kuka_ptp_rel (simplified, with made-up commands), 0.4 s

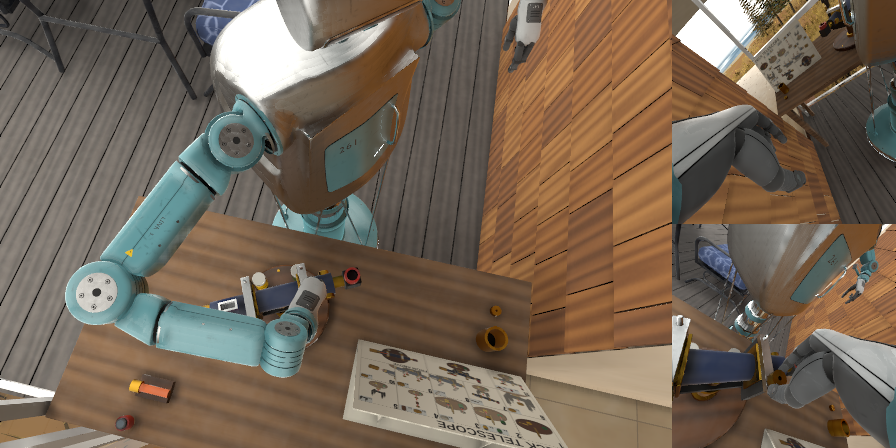R joints 64 81 -70 119 118 -76 -81, 292 -297 244, 0 0 -100, -38 92 0, 11, tips 15 29 124, 15 65 125, 6 45 62. L joints 67 140 -85 129 138 -50 -73, 171 460 305, 0 0 -100, -77 64 0, 33, tips 15 -14 124, 15 -80 125, 6 -44 74. Torso joints 401. Base. Camera 424 -368 1122, -24 25 -94, 67 74 2

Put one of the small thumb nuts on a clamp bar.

R: PTP_REL {A1 -1.08, A2 -0.38, A3 -0.60, A4 -0.57, A5 -0.83, A6 1.04, A7 -0.87}
R: GRIP(0.0)
L: PTP_REL {A1 -0.05, A2 -0.06, A3 0.05, A4 0.00, A5 -0.02, A6 0.04, A7 0.08}
L: GRIP(33.4)
